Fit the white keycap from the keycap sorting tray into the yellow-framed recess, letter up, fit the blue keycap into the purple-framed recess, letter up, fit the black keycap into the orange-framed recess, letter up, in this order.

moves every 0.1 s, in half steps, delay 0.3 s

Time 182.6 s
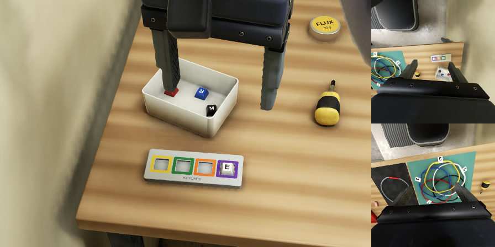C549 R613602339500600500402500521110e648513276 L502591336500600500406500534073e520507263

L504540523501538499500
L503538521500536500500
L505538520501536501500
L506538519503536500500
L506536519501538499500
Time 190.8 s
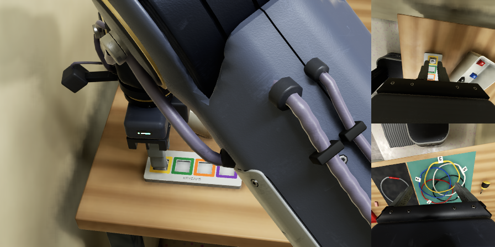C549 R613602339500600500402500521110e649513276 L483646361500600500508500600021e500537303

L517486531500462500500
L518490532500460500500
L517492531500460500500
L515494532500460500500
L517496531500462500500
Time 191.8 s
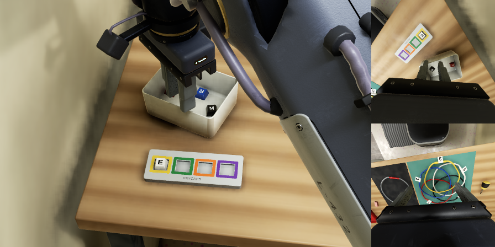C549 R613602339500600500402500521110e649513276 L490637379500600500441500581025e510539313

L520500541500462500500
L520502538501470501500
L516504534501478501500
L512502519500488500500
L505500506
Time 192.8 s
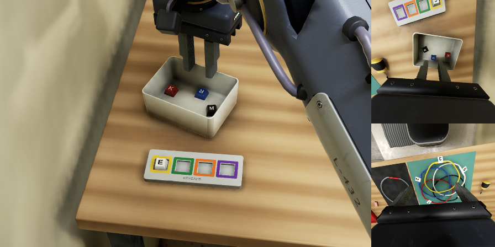C549 R613602339500600500402500521110e649513276 L497638394500600500411500546025e517550324

L501554499
L503538497
L502522496
L501508499
hold
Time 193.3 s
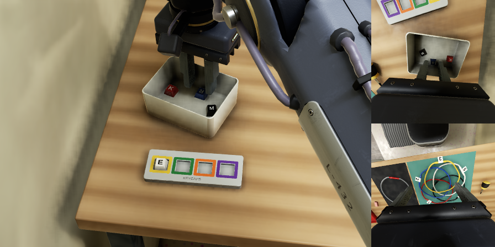C549 R613602339500600500402500521110e649513276 L497649394500600500411500546025e516555326

hold
L500496497
hold
hold
L501498499500500500488
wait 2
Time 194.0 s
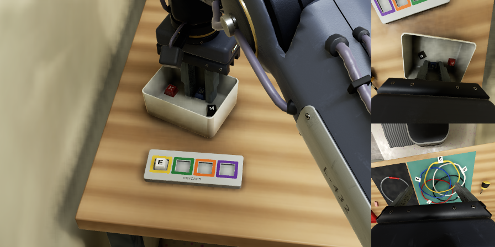C549 R613602339500600500402500521110e649513276 L497652394500600500411500546025e516557327

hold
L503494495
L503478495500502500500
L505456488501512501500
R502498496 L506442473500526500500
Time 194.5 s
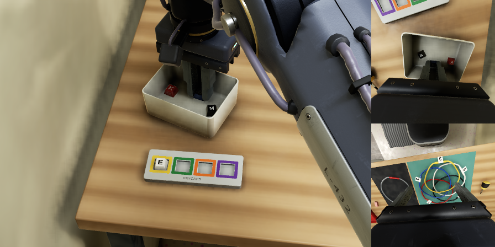C549 R613602339500600500402500521110e649513276 L497651394500600500411500546015e516557327

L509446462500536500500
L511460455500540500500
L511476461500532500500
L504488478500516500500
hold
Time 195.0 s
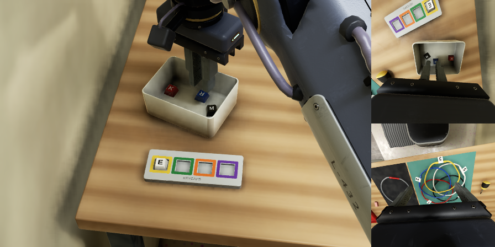C549 R613602339500600500402500521110e649513275 L498641388500600500422500563013e516547322

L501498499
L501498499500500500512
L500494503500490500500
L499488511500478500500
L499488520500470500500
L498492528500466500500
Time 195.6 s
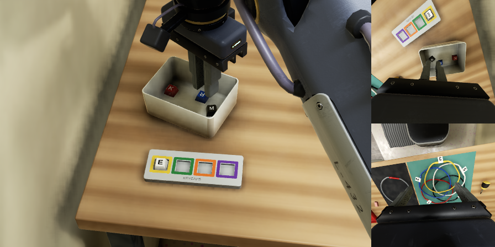C549 R613602339500600500402500521110e648513276 L499639385500600500430500571013e515541318

L495500531500470500500
L497504530500476500500
L498504518500486500500
hold
hold
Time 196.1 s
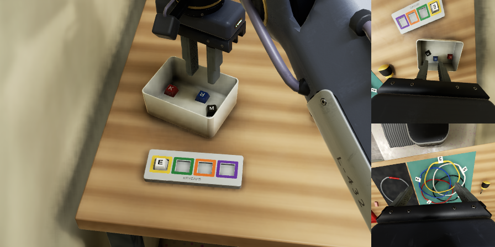C549 R613602339500600500402500521110e649513276 L498637391500600500414500552025e517546322

L502520496501502501497
L502544496501504501500
L502558496
L500556497
L501540499
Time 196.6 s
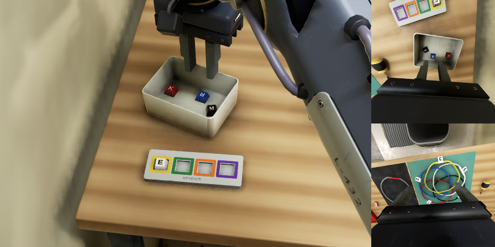C549 R613602339500600500402500521110e649513275 L498640393500600500412500547025e517549324

L501522499
L501506499
hold
hold
hold
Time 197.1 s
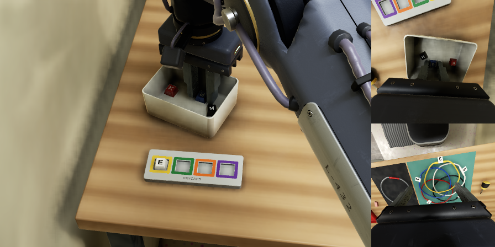C549 R613602339500600500402500521110e649513275 L498652393500600500412500548022e516556326

L501498499500500500491
hold
hold
hold
hold
hold
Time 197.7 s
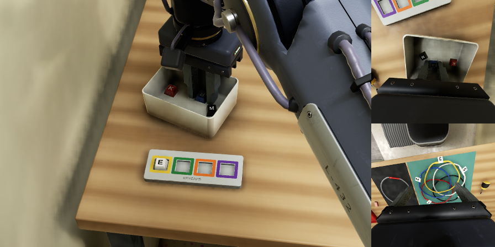C549 R613602339500600500402500521110e649513275 L498652393500600500412500548022e516556326

L499496496
L496490493
L491484492
L485484489
L487490488
hold
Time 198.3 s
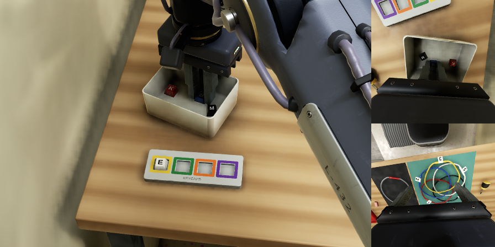C549 R613602339500600500402500521110e649513276 L497652393500600500412500548016e516555326

hold
hold
L501480499500502500500
L502460496500506500500
L506444486501518499500
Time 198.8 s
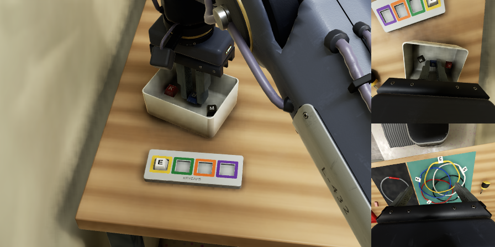C549 R613602339500600500402500521110e649513276 L495650391500600500412500548016e515554325

L510442472500530500500
L512450462500538500500
L514462458500540500500
L514478455500538500500
L515484457500538500500
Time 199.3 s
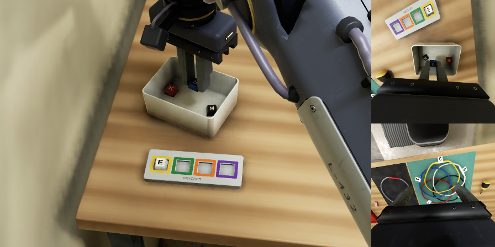C549 R613602339500600500402500521110e649513275 L496639388500600500421500561016e515546321

L515490454500538500500
L517494456500538500500
L517498456500540500500
L515500457500540500500
L514502455500538500500
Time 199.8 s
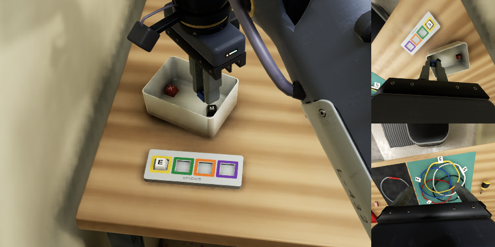C549 R613602339500600500402500521110e649513276 L499635377500600501447500585016e513535312

L515506454500538500500
L517514456499538499500
L515522457499538499500
L512534462500538500500
L512544468500536500500
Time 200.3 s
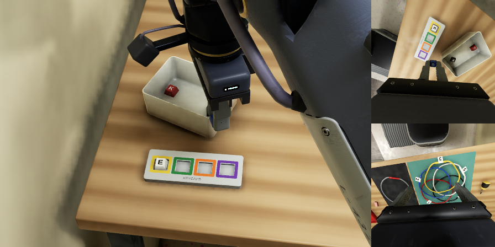C549 R613602339500600500402500521110e648513276 L503636365500600500480500598016e511529304

L508546476500530500500
L505540488500520500500
L503522495500510500500
L500506497
hold
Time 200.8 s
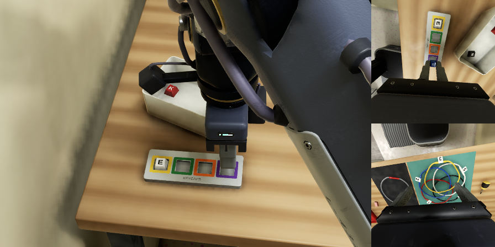C549 R613602339500600500402500521110e648513276 L506646358501600500511500599016e508530304

L501498499501500501500
hold
hold
L501504499
L500510500
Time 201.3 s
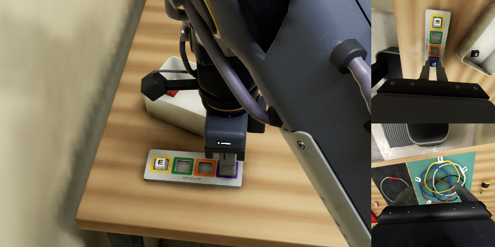C549 R613602339500600500402500521110e649513276 L506649358500600500514500599016e508532305

L500510500
L500506497
L502502496
L502502496
L501502499
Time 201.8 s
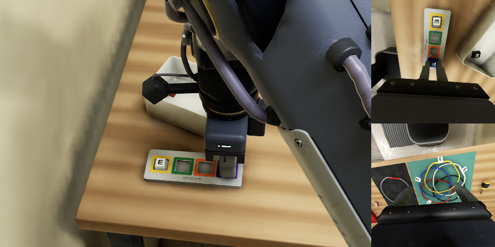C549 R613602339500600500402500521110e648513276 L506651358500600500514500599016e508533306

hold
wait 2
L500498497500500500505
hold
L501498499
hold
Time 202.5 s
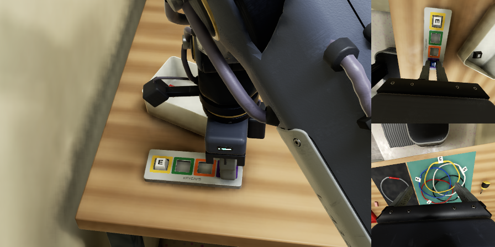C549 R613602339500600500402500521110e648513276 L506651358500600500514500599016e508533306

hold
hold
L500482497
L500464500500500500504
L499438514500498500500
L497426532500494500500
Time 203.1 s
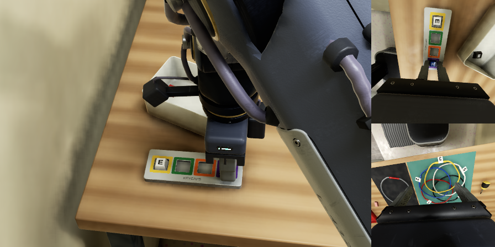C549 R613602339500600500402500521110e649513276 L506652358500600500514500599021e508533306

L489434560500492500500
L485458583500492500500
L482484597500492500500
L483500593500492500500
L490512567501494501500
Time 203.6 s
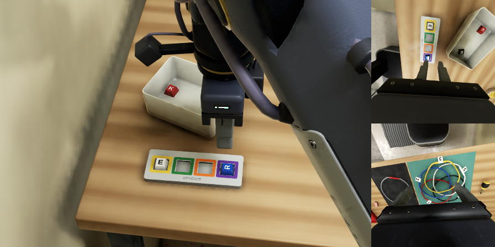C549 R613602338500600500402500521110e648513276 L504637365500600500510500599025e509530304

L495514542
L496510517503498500500
hold
hold
hold
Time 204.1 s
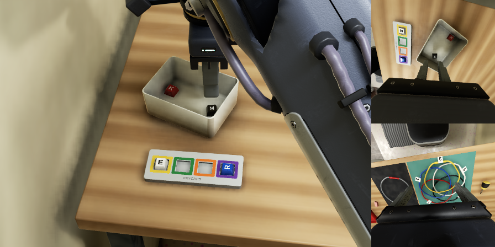C549 R613602339500600500402500521110e649513276 L501638385500600500505500600025e511543316

L503520497
L503542497500498500500
L502556496
L500552497
L502540496
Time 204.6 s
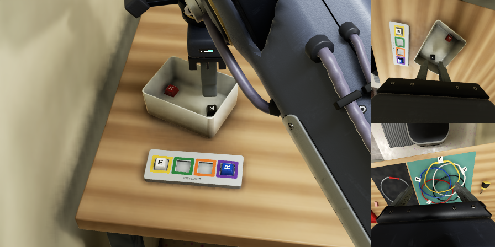C549 R613602339500600500402500521110e649513276 L501640386501600500504499600025e510544317

L501522499
L501506499
hold
L500498497
hold
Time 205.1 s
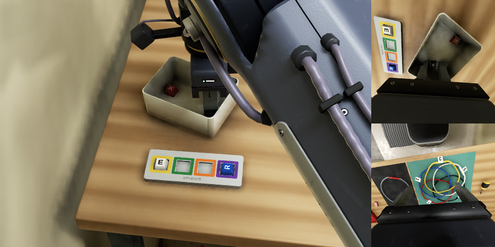C549 R613602339500600500402500521110e649513276 L501652385501600500503500600025e509550320

L501498499500498500488
hold
hold
hold
hold
hold
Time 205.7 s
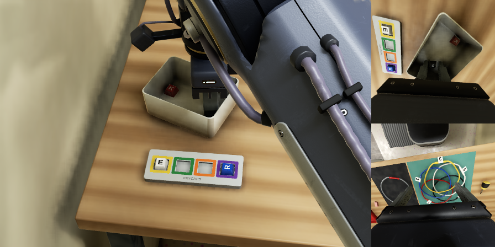C549 R613602339500600500402500521110e649513276 L501652386501600500502500600025e509550320

L500494497
L500484497
L502468496
L502444496
L500430492500502500500
L497438470501504501500
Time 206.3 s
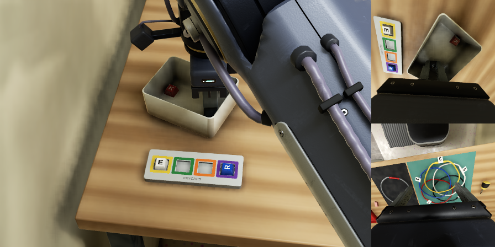C549 R613602339500600500402500521110e649513276 L500651385501600500502500600016e509550320

L496464442500506500500
L492486416500508500500
L490504402500510500500
L491528409500510500500
L493544426499510501500
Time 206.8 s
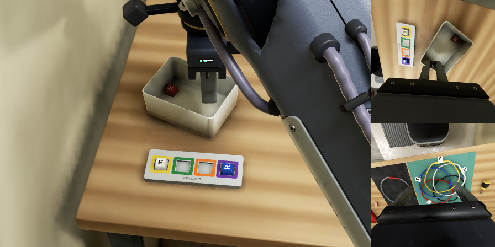C549 R613602339500600500402500521110e649513276 L500638379500600500505500600016e509539312

L494546454
L498536477500504500500
L500522492
L502506496500500500500
hold
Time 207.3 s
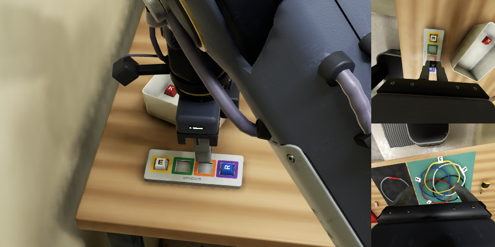C549 R613602339500600500402500521110e648513276 L497645359500600500513500599016e505532303

hold
L500504500
L500510500
L501510499
L501506499
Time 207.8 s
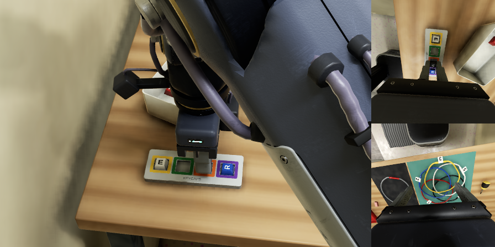C549 R613602339500600500402500521110e649513276 L497648359500600500513500599016e505533304

L501502499
L500502497
L500502497
L503502497
hold
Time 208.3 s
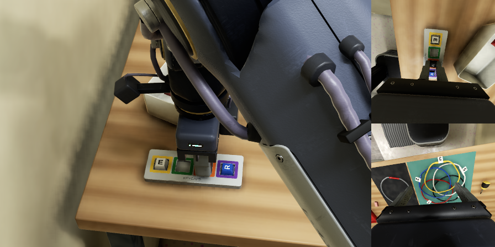C549 R613602339500600500402500521110e649513276 L497651359500600500513500599016e504535305

L501500499
hold
hold
L503498497500500500505
hold
hold
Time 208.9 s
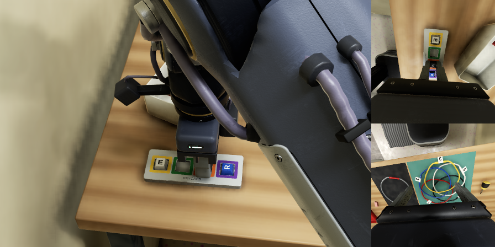C549 R613602339500600500402500521110e649513276 L497651359500600500513500599016e504535306

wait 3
L500496497
L500488497
L501474499
L501452499
L501434499
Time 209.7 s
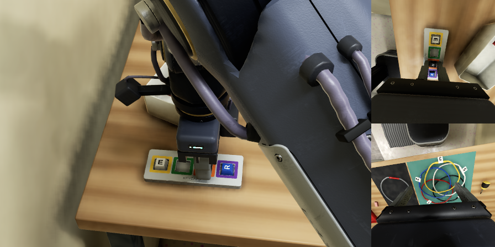C549 R613602339500600500402500521110e649513276 L497651359500600500513500599021e504535306

L500426497
L501426499
L501442499
L501462499
L501480499
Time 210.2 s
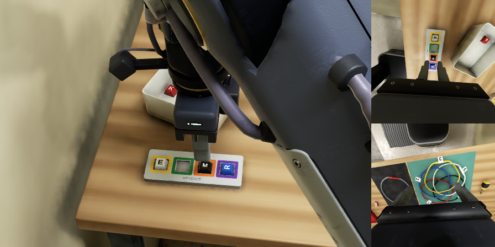C549 R613602339500600500402500521110e649513276 L497639359500600500513500599021e506529300

hold
hold
hold
hold
hold
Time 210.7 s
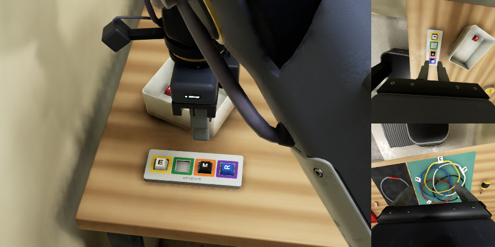C549 R613602339500600500402500521110e648513276 L497630359500600500513500599021e508525296

hold
hold
hold
hold
hold
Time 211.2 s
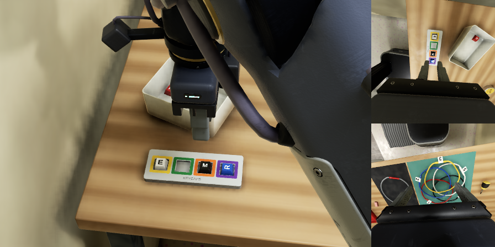C549 R613602339500600500402500521110e648513276 L497630359500600500513500599021e508525296

hold
hold
hold
hold
hold
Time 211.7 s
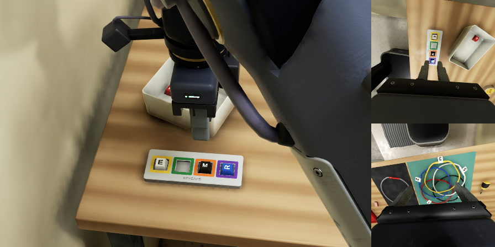C549 R613602339500600500402500521110e648513276 L497630359500600500513500599021e508525296

done
